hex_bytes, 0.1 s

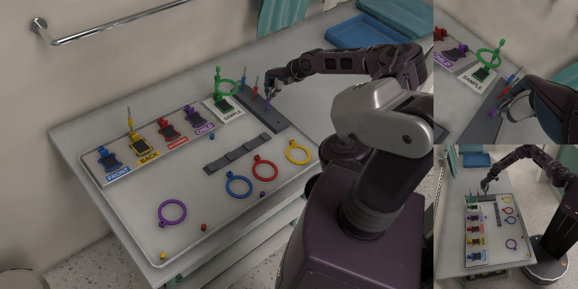R 221 827 931, -11 99 -8, -62 0 79, 0, tips 13 29 104, 14 45 106, 5 36 62, -8 34 55, -18 33 50. Base. Camera 1684, 5 76 65, 100 -7 0

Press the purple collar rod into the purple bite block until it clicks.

800800800800800800FFD7FF8218008008008008008007F38008007F38008007F3800800800
